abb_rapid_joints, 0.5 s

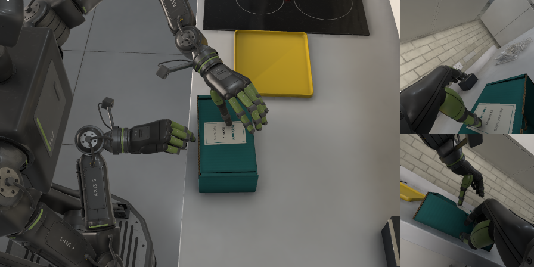R joints 32 13 -78 135 -49 -97 65, 389 21 44, 75 14 -64, 65 -3 76, 7, tips 15 31 124, 15 62 125, 6 44 74, -10 40 66, -21 39 60. L joints 114 45 -121 117 -15 -15 118, 510 19 124, 41 -51 -76, -47 60 -65, 96, tips 13 8 124, 21 -104 125, 4 -106 125, -13 -107 121, -28 -103 103. Torso joints 331. Base. Camera 450 -659 1023, -2 58 -81, 100 5 0
T_ROB_R: MoveAbsJ [32.4,13.2,-78.2,135.4,-48.7,-96.6,65.0], vmax, fine, tool0;
T_ROB_R: g_MoveTo 6.9;
T_ROB_R: Set_thumb [14.7,31.1,124.4];
T_ROB_R: Set_index [15.4,62.4,125.4];
T_ROB_R: Set_middle [6.5,43.5,74.1];
T_ROB_R: Set_ring [-9.9,40.2,65.8];
T_ROB_R: Set_little [-21.4,39.2,59.7];
T_ROB_L: MoveAbsJ [114.2,45.5,-121.0,117.0,-15.2,-15.0,118.0], vmax, fine, tool0;
T_ROB_L: g_MoveTo 96.0;
T_ROB_L: Set_thumb [12.8,8.0,123.8];
T_ROB_L: Set_index [21.3,-104.1,124.8];
T_ROB_L: Set_middle [4.2,-106.3,125.4];
T_ROB_L: Set_ring [-12.6,-106.8,121.5];
T_ROB_L: Set_little [-28.1,-103.0,103.0];
Set_torso [331.4];
Set_base [0.0,0.0,0.0];

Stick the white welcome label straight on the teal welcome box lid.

T_ROB_R: MoveAbsJ [32.4,13.2,-78.1,135.4,-48.6,-96.6,65.0], vmax, fine, tool0;
T_ROB_R: g_MoveTo 7.1;
T_ROB_R: Set_thumb [14.4,31.0,123.9];
T_ROB_R: Set_index [15.5,62.3,125.0];
T_ROB_R: Set_middle [6.4,43.2,74.9];
T_ROB_R: Set_ring [-9.3,40.2,65.8];
T_ROB_R: Set_little [-21.5,39.3,59.5];
T_ROB_L: MoveAbsJ [119.5,47.0,-124.8,127.3,-12.0,-22.0,116.8], vmax, fine, tool0;
T_ROB_L: Set_thumb [17.5,16.6,121.0];
T_ROB_L: Set_index [21.4,-105.7,124.6];
T_ROB_L: Set_middle [4.0,-106.0,125.4];
T_ROB_L: Set_ring [-12.5,-106.4,122.3];
T_ROB_L: Set_little [-28.4,-104.1,101.7];
